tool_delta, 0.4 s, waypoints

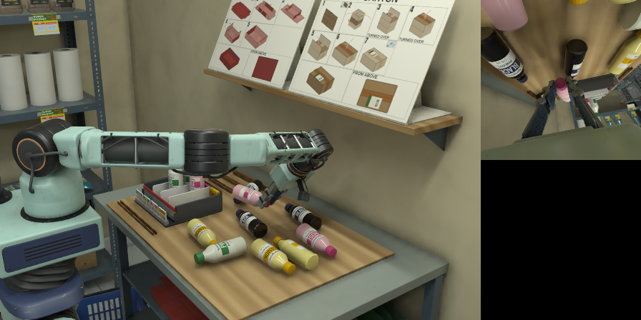R 74 626 1381, -39 76 52, -79 1 -61, 25. Base. Camera 726, 0 34 94, 100 1 0

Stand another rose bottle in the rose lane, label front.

R451597477497522498475 B500500500
